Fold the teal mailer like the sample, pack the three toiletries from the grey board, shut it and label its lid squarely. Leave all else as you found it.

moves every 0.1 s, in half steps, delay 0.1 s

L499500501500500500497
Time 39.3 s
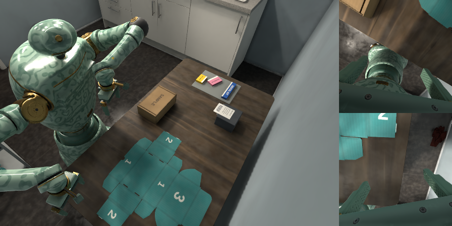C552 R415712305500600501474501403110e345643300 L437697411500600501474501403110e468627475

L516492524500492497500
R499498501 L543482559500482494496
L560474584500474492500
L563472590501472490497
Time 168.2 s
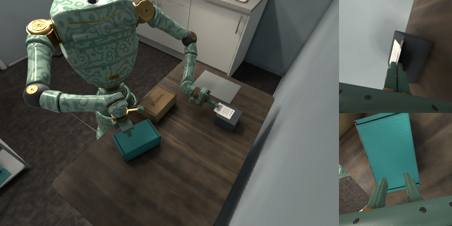C552 R460702377509599506554500416034e383644377 L578719434582517445487599510000e535669523

L478440512500502503500
L456426502501516504500
L436434485501532504500
L419460466501546501500e516456521
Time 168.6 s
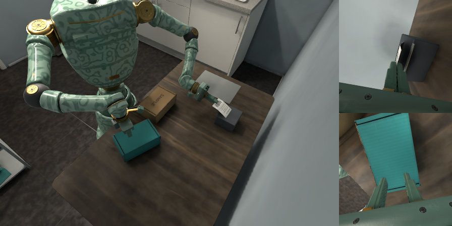C552 R460702377509599506554500416034e383644377 L574710435579519441485598511000e538663529

L409484450499556499500
L403494445497562500500
L399498446497564500500
L399496449497564500500
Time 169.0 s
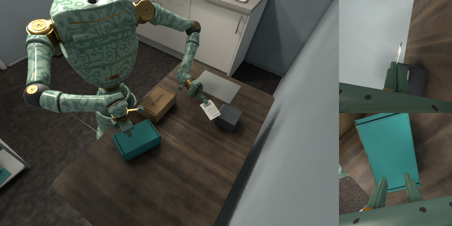C552 R460703377509599506554500416034e383644377 L555704425552519416489598515000e540656531

L398498450497566500500
L398498453497566500500e504502476
L398500456499564499500e508496460
L399500457499562499500e513488440
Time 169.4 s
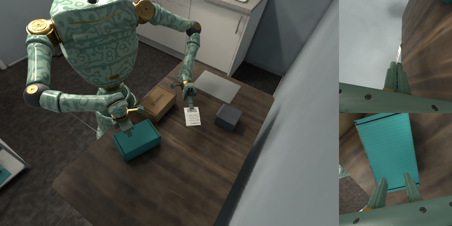C552 R460703377509599506554500416034e383644377 L534704414508516402496599516000e540657529

L399500457499562499500e516478421
L399498457499564499500
L399498460499564499500
L398500464500564500500
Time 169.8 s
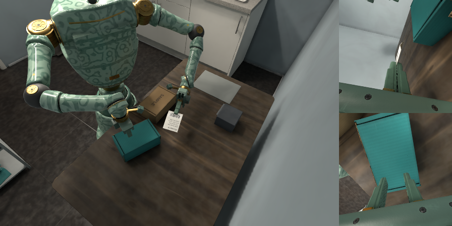C552 R460703377509599506554500416034e383644377 L513703405465514408504599513000e543653513

L399502466500564500500
L398508462499558499500
L398520456499550499500
L405534454499534501500
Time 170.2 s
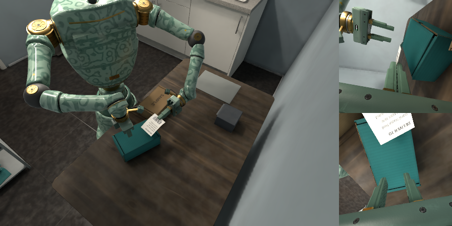C552 R460703377509599506554500416034e383644377 L491704397427513433509599509000e539649488

L419544457499516501500
L453530474499504501500
L483510492
hold
